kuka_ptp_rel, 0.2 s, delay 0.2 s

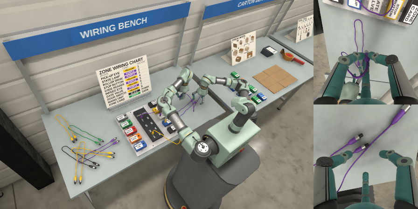R joints 75 51 -77 107 -137 115 -23, 475 -278 63, 0 0 -100, -77 -63 0, 74, tips 0 -44 146, 39 22 147, -39 22 147. L joints 92 2 -79 77 -133 124 74, 510 -69 186, 1 -3 -100, 75 66 -2, 8, tips 0 15 146, 8 -5 146, -11 -5 146. Torso joints 374. Base. Camera -163 764 1332, 48 -42 -77, -58 -81 9

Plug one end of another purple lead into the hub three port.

L: PTP_REL {A1 0.03, A2 -0.03, A3 -0.04, A4 -0.13, A5 0.04, A6 0.02, A7 -0.01}
L: GRIP(0.0)
